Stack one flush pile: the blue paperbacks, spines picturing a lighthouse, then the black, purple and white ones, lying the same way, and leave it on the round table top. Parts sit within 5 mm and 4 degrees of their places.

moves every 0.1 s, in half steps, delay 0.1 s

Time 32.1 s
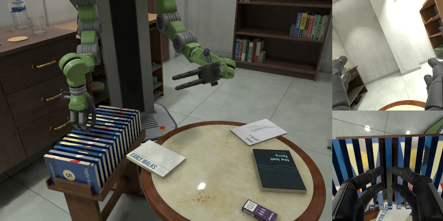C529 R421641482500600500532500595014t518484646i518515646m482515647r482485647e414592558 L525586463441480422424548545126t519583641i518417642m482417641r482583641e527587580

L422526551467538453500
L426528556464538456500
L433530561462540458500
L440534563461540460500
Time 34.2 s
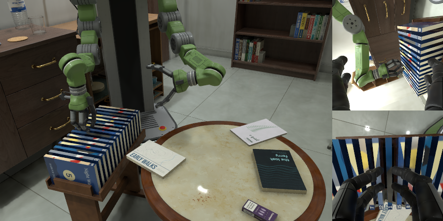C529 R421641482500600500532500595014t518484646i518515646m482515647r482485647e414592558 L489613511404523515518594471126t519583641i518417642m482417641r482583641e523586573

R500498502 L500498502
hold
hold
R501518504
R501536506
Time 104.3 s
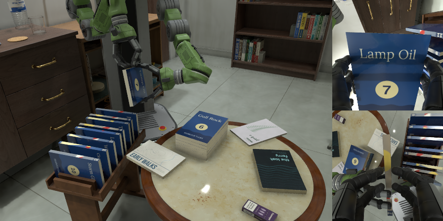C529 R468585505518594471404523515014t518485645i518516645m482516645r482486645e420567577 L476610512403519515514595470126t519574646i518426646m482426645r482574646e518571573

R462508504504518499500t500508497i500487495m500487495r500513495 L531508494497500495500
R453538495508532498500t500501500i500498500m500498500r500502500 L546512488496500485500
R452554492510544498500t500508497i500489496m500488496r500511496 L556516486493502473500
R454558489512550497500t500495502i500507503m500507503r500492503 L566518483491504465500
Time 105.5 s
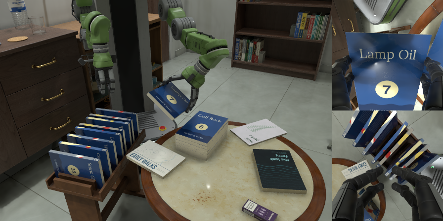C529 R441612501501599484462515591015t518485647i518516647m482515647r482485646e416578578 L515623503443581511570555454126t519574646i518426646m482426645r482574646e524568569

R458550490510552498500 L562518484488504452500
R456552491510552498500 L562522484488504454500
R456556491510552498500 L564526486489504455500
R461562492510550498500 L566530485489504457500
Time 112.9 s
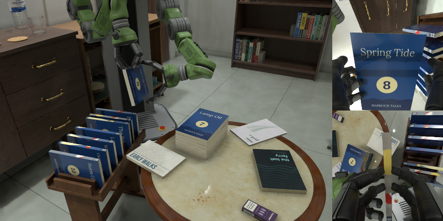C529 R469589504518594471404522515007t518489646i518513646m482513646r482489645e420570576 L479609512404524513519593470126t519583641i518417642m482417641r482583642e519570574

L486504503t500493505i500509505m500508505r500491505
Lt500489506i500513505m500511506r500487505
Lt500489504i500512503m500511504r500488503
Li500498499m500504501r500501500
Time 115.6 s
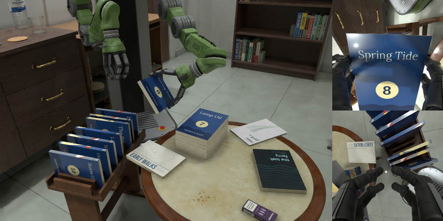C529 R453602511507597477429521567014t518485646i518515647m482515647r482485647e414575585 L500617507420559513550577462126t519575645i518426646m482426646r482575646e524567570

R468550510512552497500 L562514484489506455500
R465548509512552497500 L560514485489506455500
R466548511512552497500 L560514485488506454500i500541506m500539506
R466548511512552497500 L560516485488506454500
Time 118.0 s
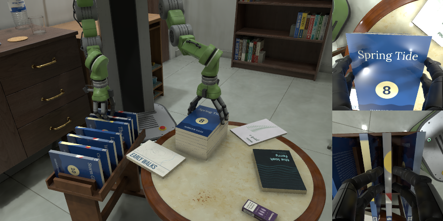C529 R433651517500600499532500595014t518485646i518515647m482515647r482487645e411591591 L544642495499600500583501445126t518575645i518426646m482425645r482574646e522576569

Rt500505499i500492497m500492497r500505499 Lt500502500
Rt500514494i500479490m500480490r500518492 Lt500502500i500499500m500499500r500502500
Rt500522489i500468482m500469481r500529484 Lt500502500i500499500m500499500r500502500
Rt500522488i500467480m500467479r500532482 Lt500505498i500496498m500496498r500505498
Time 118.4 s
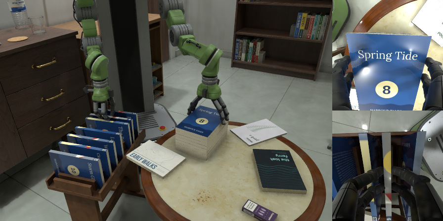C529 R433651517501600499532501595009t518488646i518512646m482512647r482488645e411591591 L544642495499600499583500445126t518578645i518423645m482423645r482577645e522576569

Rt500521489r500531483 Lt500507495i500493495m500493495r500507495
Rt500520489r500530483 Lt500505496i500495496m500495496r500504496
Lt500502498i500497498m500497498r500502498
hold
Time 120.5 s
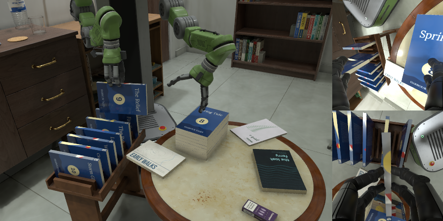C529 R452607510499600495511505599007t518488645i518512646m482512646r482488645e419575576 L522622502445583510571553454126t518583641i518417641m482417641r482583641e527567567

R521476495486444503500 L464480513508496531500
R521476495486444503500 L464482513508496531500
R519476495488446503500 L462482512508498531500
R519476495488444501500 L460480512507498529500
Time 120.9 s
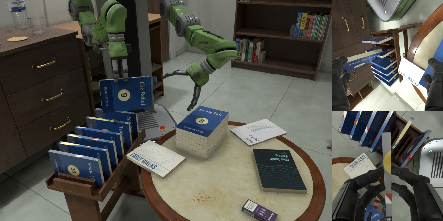C529 R457602508500599486469514594007t518488645i518512646m482512646r482488645e420573576 L513618504427567513557571459126t518583641i518417641m482417641r482583641e528564566

R517478496486444502500 L460480514507496529500
R517478496486444503500 L458480515508496531500
R517478496488446503500 L458480515506498530500
R519476495488446503500 L456480515506498530500
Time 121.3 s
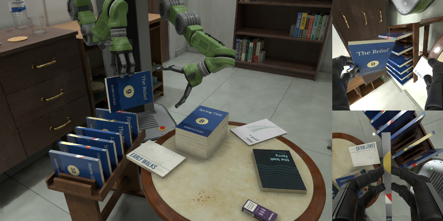C529 R461598507505597477432520571007t518488645i518512646m482512646r482488645e420573577 L504613507414548515541584464126t518583641i518417641m482417641r482583641e529562566

R519474495486444503500 L456480515507498527500
R519474493486446503500 L460482514506498523500e491512506
R519474493488448503500 L464482511505498521500e488520511
R519476495490456502500 L468484510504498517500
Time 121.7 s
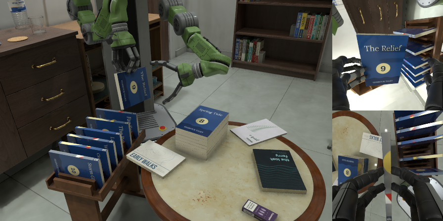C529 R466592505514595472407522530007t518488645i518512646m482512646r482488645e420571577 L493608510405529515523592469126t518583641i518417641m482417641r482583641e526564568

R517480496492468500500 L473486509503498514500
R510486498496482499500 L484492508
R502494500498494500500
hold
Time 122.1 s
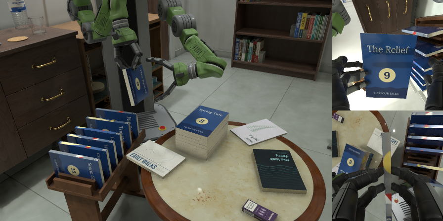C529 R469589504518594471404522514007t518488645i518512646m482512646r482488645e421570576 L490606511404523514518594471126t518583641i518417641m482417641r482583641e524565570

R499498502
L496500501
L478504504498500500500
L458508507
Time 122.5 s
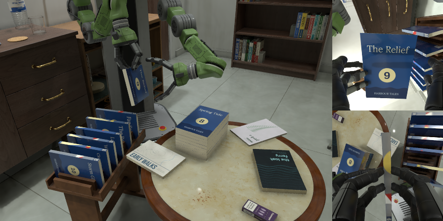C529 R469589504518594471404522515007t518488645i518512646m482512646r482488645e421570576 L489606511404523514518594471126t518583641i518417641m482417641r482583641e524565570

L453512508498500500500
L454512508498498500500
L463508508
L474504505t500496502i500503502m500503502r500497502
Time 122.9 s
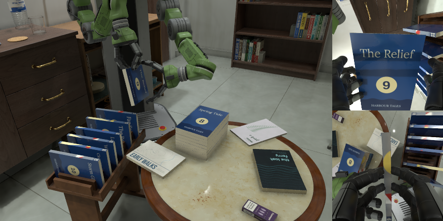C529 R469589504518594471404522515007t518488645i518512646m482512646r482488645e420570576 L479609512404523514518594470126t518583641i518417641m482417641r482583641e520570573

L486502503t500491505i500509505m500509505r500491505
Rr500532481 Lt500488505i500512505m500512505r500488505
Lt500490503i500512504m500512504r500488504
Lt500499500i500501500m500500501r500499500
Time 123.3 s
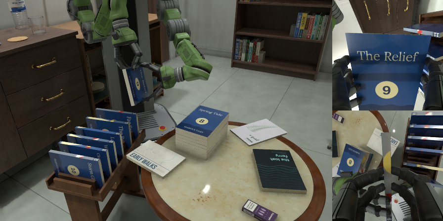C529 R469589504518594471404522515007t518488645i518512646m482512646r482488645e421570576 L477609512403523513518594470126t518575645i518424645m482424645r482575645e518571575

Lt500495502i500515505m500514505r500486505
Lt500484505i500532508m500532508r500470508
Lt500475506i500544508m500544507r500458507
Rt500515493i500475487m500475487r500525487 Lt500475505r500458506
Rt500505498i500491497m500491497r500509497 L498500500i500541506m500541506
Rt500499500i500501500m500501500r500499500 Lt500475505r500458506
R500498502t500499500i500501500r500499500
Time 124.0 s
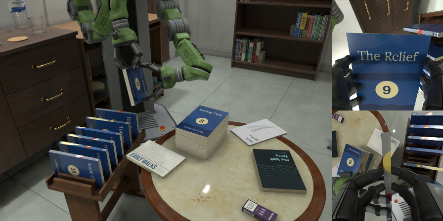C529 R469589504517594471404522515008t518488645i518512646m482513647r482488645e420570576 L477609512403522513517594469126t518574646i518426646m482426646r482574646e518571575

Rt500498499i500501499m500501499r500498499 L499498502
Ri500501499m500501499
Rt500499500m500500499r500499500
hold
R499494502
R494474510t500501500
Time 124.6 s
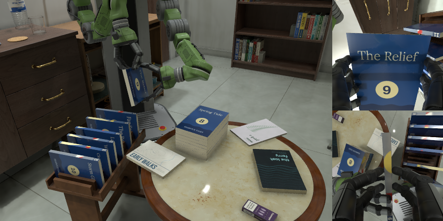C529 R469589504518594471404523515015t518485645i518516646m482516646r482486645e421570576 L476610512403522513518594470126t518574645i518426646m482426646r482574646e518571575

R487456514t500500501i500500501m500501500r500499501 L502498501
R473472499502508500500t500502500i500494498m500493498r500504499 L514500498500500498500
R456502474504518499500t500510496i500483493m500482493r500515494 L531504492499500494500
R445532454508530498500t500501500i500497499m500497499r500502500 L546510488496502485500
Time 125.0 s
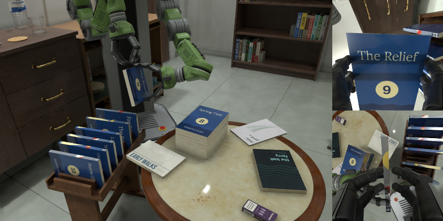C529 R466583504517594471404523517013t518485646i518515646m482515646r482486645e420567576 L478610512404523513518594470126t518574645i518426646m482426646r482574646e519571574

R438550444510542498500t500496502i500506503m500506503r500495503 L556512486494504475500
R438556442510548498500i500510504m500509504 L564510484492504467500
R438554444510552498500r500495502 L570510482490504459500
R438552444510554498500 L570512484489504455500
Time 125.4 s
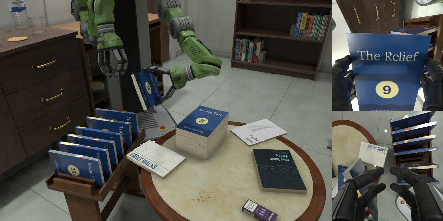C529 R453593493511596474414523545012t518485646i518513646m482513646r482487646e419570571 L490613509409539514533588466126t518574645i518426646m482426646r482574646e523568571

R442550445509554496500m500501500 L566510483489506455500
R443550447509554496500 L562512484489506455500
R443550447512556497500 L562512484488506454500t500474505m500539506
R445548446512556497500 L562510486488506454500
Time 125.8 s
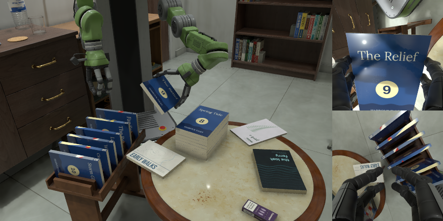C529 R440605480505598479439519577015t518484647i518515646m482515647r482485647e419574562 L506617505428568513558570458126t518574645i518426646m482426646r482574646e524566569

R445548448510554498500 L561510487488506454500
R443550447510554498500 L560512485489504455500
R442550445510554498500 L560512485489504455500
R440550443510554498500 L564516486488506454500
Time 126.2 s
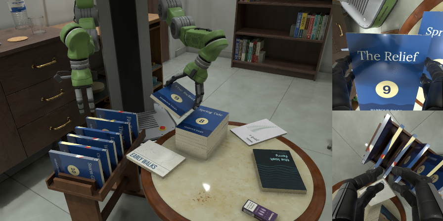C529 R428616468500599488476511597015t518484647i518515646m482515647r482485647e417574550 L520621501456589509576543451126t518574645i518426646m482426646r482574646e523568569

R439554441510552498500 L566520485489506455500
R440562443507550496500 L566522483490506459500
R446568450505546497500 L562526484491504463500
R462568466504532499500 L551532489492502475500
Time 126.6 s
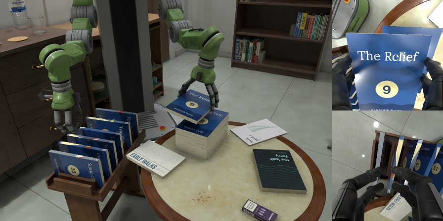C529 R414629456500600498516502599015t518484647i518516646m482515647r482485647e413570535 L536626497487599503583513446126t518574645i518426646m482426646r482574646e521572569

R481560482500518500500 L535532493495502487500
R494534493498508500500 L518518497496502493500
R500510500 L504504501
L499498502
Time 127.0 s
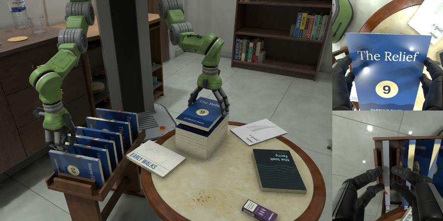C529 R409642450500600501532499595015t518484647i518516646m482515647r482485647e410567527 L545632495500600500583500445126t518574645i518426646m482426646r482574646e522574569

hold
R502500501 L499500502
R506516499 L499512502499500502500
R508534498 L499522502t500473506
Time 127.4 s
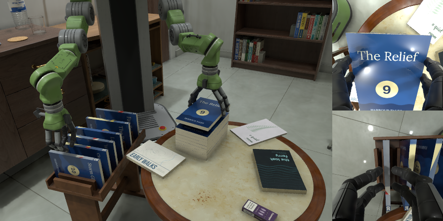C529 R409642450500600500532500595015t518484647i518516646m482515647r482485647e411567527 L544632495500600499583500444126t518574645i518426646m482426646r482574646e522575569

R508538500 L500524500499500502500
R508530500 L500518500
R506520500 L499512502
R502512501498500500500t500503500i500498500m500497500r500503500 L499508502t500480505i500530506m500529506r500469506
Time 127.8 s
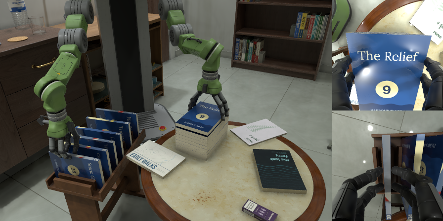C529 R411650450500600500532499595015t518484647i518516646m482515647r482485647e411566524 L544637495499600499583501444126t518574645i518426646m482426646r482574646e522576569

R500504502t500506500i500495500m500495500r500505500 Lt500493502i500510503m500509503r500490503
Rm500495500r500505500 Lt500501500i500499500m500499500r500501500
Rt500501499i500499499m500498499r500502499 Lm500499500r500501500
R501500504t500510495i500486494m500485493r500514493 Lt500502500i500499500m500499500r500502500
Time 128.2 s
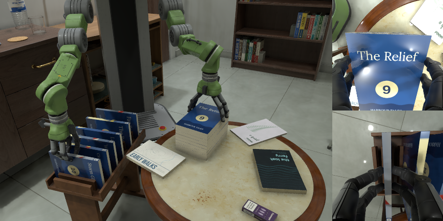C529 R411651449500600500532500595011t518487648i518514647m482514648r482487647e411566524 L544639495499600499583501444126t518575645i518424645m482424645r482575645e522576569

Rt500519490i500474486m500472485r500527485 Lt500502500i500499500m500499500r500502500
Rt500525486i500466480m500465479r500534479 Lt500505498i500496498m500496498r500504498
Rt500524487r500533480 Lt500507496i500493496m500493496r500506496
Ri500468481 Lt500505496i500495496m500495496
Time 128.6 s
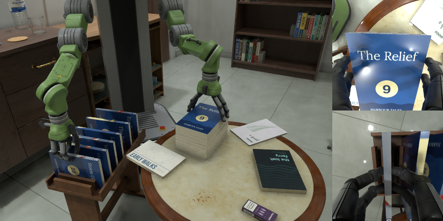C529 R411652450500600500532500595008t518489646i518512646m482512646r482489646e411566524 L544639495499600499583501444126t518580644i518421644m482421644r482579644e522576570

Lt500502498i500497498m500497498
Lm500500499r500501499
hold
R500496502 L500496502
R500488502 L500484502
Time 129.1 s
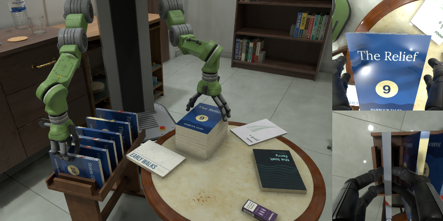C529 R411652450500600500532500595007t518489646i518512646m482512646r482489646e411566524 L544638495499600499583501444126t518583641i518416641m482418641r482583641e522576570

R500478502 L499470502500498502500
R500464502 L495460503502498508500
R500452502 L489458505504498515500
R500438502 L478462510506498523500
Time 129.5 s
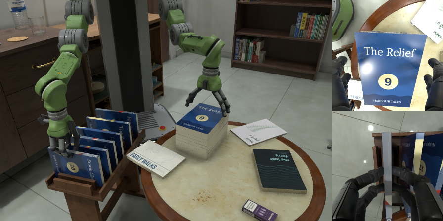C529 R411645450500600500532500595007t518489646i518512646m482512646r482489646e412567526 L543631495493600500584506446126t518583641i518417641m482417641r482583641e523574569

R499428502 L466468513507498527500
R499418502 L462474514507498529500
R500408502 L460478514507498529500
R500396502 L458478515508496531500
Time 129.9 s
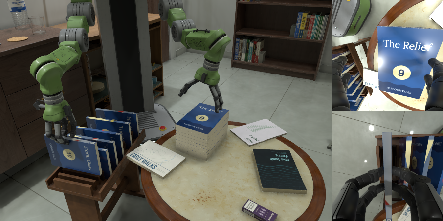C529 R411631450500600499532501595007t518489646i518512646m482512646r482489646e411567528 L535626498475597504582523447126t518583641i518417641m482417641r482583641e524571568

R503390505500496500500 L460480514508496531500
R522402521496480501500 L462482514508498531500
R543422540495462503500 L462482514508498531500
R558448555493452504500 L464482513508496531500e511492493
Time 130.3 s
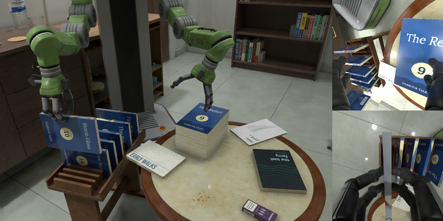C529 R416608454499600495518505598007t518489646i518512646m482512646r482489646e414563532 L525621501451587509574546452126t518583641i518417641m482417641r482583641e527566567

R565466562491448504500 L464482513508496531500
R565478562491446504500 L464482513508496531500
R563480560491446504500 L464482513507496529500
R561480559491446504500 L462484514507498529500
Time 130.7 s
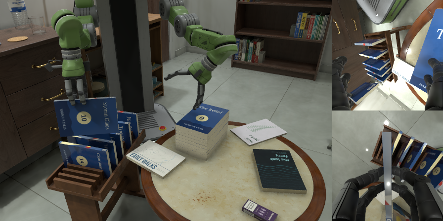C529 R428603465499599488483512598007t518489646i518512646m482512646r482489646e418566544 L517617503435575512564563456126t518583641i518417641m482417641r482583641e528564567

R560480557490444502500 L462482512506498531500
R560480555488444503500 L462482514508496531500
R558480555489446505500 L462482514507496529500
R558480555491446504500 L458482515507498529500
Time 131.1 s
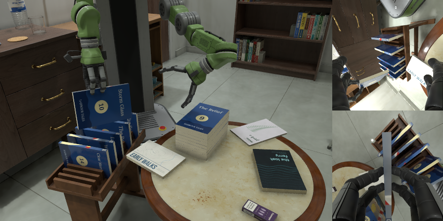C529 R442598479503597478441520578007t518489646i518512646m482512646r482489646e420569560 L507613506418555514547580462126t518583641i518417641m482417641r482583641e529562566

R560480557490446502500 L458482515507498529500
R561480559490446502500 L458482515507496529500
R561480559488446503500 L456482515507496527500
R563478560488448503500 L458482515504498524500e490516509
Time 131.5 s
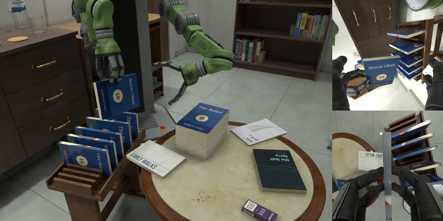C529 R454594489509596473417522551007t518489646i518512646m482512646r482489646e421570568 L499609508409538515532589467126t518583641i518417641m482417641r482583641e528562567

R565478562490452502500 L464484513504498522500e490520509
R558480555494460501500 L470486510504498517500
R546484544496470501500 L473488509503498514500
R525490525498484500500 L483492506
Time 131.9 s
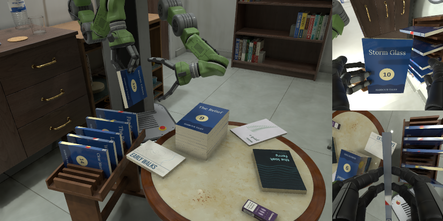C529 R467590502517594471405523519007t518489646i518512646m482512646r482489646e420570575 L491606510404524514519594470126t518583641i518417641m482417641r482583641e525564569

R506496509 L495496503500500502500
R500498502
hold
L499500502
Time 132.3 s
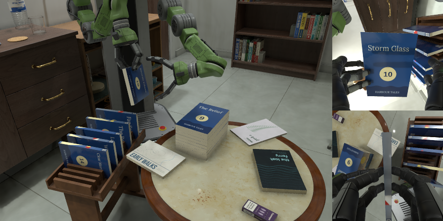C529 R469590504518594471404523515007t518489646i518512646m482512646r482489646e420570576 L490605511404522514517594471126t518583641i518417641m482417641r482583641e525565570

hold
R499492502e500492502 L499494502
R499480502e499476502 L500480502e501480496
R499464502e498462500 L500464502e501464496
R499452502e500454500 L500454502e501454498
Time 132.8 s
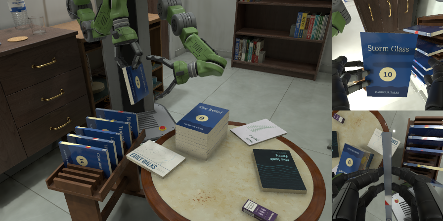C529 R469587504518594471404523515007t518489646i518512646m482512646r482489646e420565577 L490602511404522514517594471126t518583641i518417641m482417641r482583641e525560570

R499448502e500452500 L499452502e501452498
R499454502e500456500 L499456502e501456498
R500468500e500468500 L499466502e501468498
R500484500
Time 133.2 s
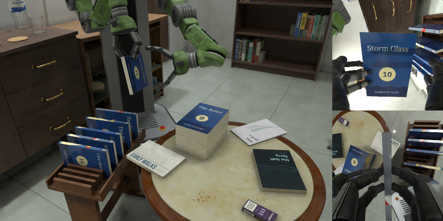C529 R469578504518594471404523515007t518489646i518512646m482512646r482489646e420557577 L490593511404522514517594471126t518583641i518417641m482417641r482583641e525553570

hold
hold
hold
Rt500523488r500532482
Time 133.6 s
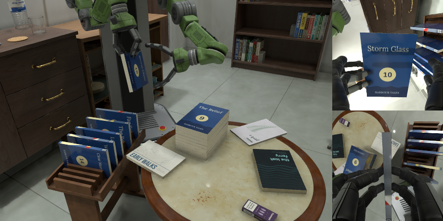C529 R469576503518594471404523515007t518489646i518512646m482512646r482489646e420555577 L490591511404522514517594471126t518583641i518417641m482417641r482583641e525551570

L497498503
L481502505
L461508508500502500500
L451512510
L451510510
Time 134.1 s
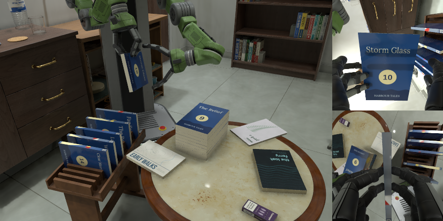C529 R469576503518594471404523515007t518489646i518512646m482512646r482489646e420555577 L486592511404522515517594471126t518583641i518417641m482417641r482583641e522553571

L461508508
L472506505t500497502i500503502r500498501
L485502504t500492505i500509505m500505504r500493505
Lt500488505i500513505m500510505r500489505
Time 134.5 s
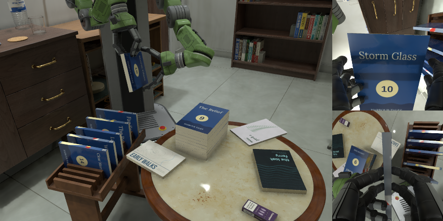C529 R469576503518594471404523515007t518489646i518512646m482512646r482489646e420555577 L477595513404522515517594471126t518583642i518417641m482417641r482583641e518556574

Lt500489503i500513503m500510505r500488504
Lt500500499i500499500m500511503r500492502
Li500504502m500504501r500495502
Lt500490504i500521507m500519506r500480507
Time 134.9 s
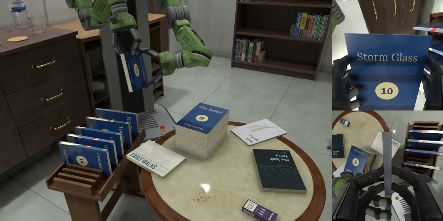C529 R469576503518594471404523515007t518489646i518512646m482512646r482488646e420555577 L476595513404522515517594471126t518575644i518424644m482424645r482576645e518556574

Lt500478506i500538508m500534508r500463508
R499498502t500518491i500473486m500472485r500527486 Lt500474506i500542506m500540507r500456507
Rt500507497i500489496m500488496r500511496
Rt500499500i500501500m500501500r500499500 Lt500475506i500540506
Rt500499500
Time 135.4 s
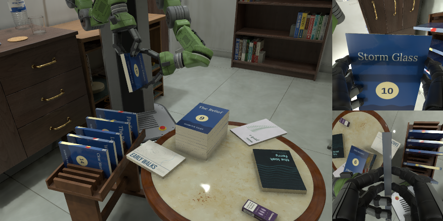C529 R469576503518594471404523515009t518488646i518513646m482513647r482488647e420555577 L476595513404522515517594471126t518575645i518426646m482426646r482575645e518556574

Rt500499500i500502500m500501500r500499500 Lm500538506
Rt500498499m500501499r500499499
Rt500497499i500503499m500503499r500497499
hold
R499496502t500499500i500501500m500502500
R496476509t500499501i500501501r500498501
